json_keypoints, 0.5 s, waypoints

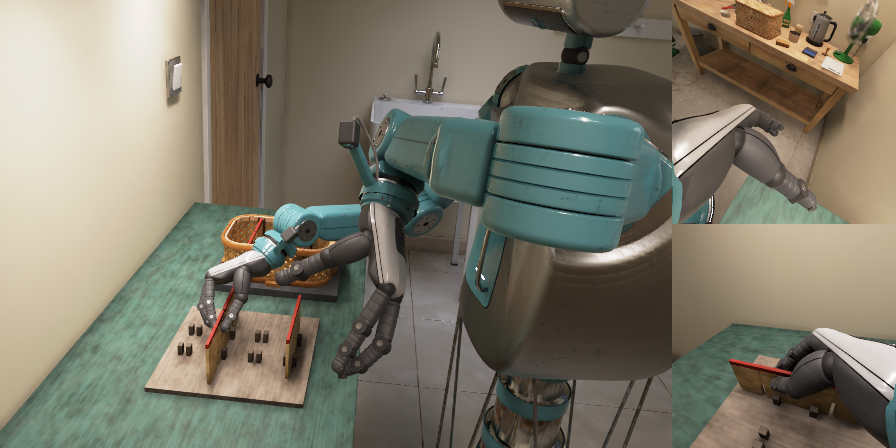R 554 66 71, -1 71 -71, 100 1 0, 0, tips 15 38 124, 22 53 126, 4 54 125. L 370 380 298, 72 31 -62, 62 -69 38, 96, tips 15 12 123, 21 -106 124, 4 -106 125. Base. Camera 325 898 623, 5 -92 -39, -99 -8 7
{"right": {"points": [554.5, -19.0, 155.6, 543.5, 65.6, 70.6, 563.9, 65.7, 70.6], "thumb": [15.3, 38.1, 124.5], "index": [21.6, 53.0, 125.6], "middle": [4.2, 54.1, 124.8]}, "left": {"points": [283.0, 343.5, 372.3, 405.6, 340.2, 320.1, 334.2, 420.3, 276.1], "thumb": [15.1, 12.0, 123.1], "index": [21.2, -105.6, 124.2], "middle": [4.1, -106.2, 125.3]}, "base": [0.0, 0.0, 0.000]}

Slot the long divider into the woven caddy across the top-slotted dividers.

{"right": {"points": [554.6, -19.6, 223.7, 543.9, 65.1, 138.7, 563.9, 65.2, 138.6], "thumb": [17.0, 52.0, 119.9], "index": [20.4, 43.7, 122.0], "middle": [4.3, 51.4, 123.7]}, "base": [0.1, -0.1, 0.000]}
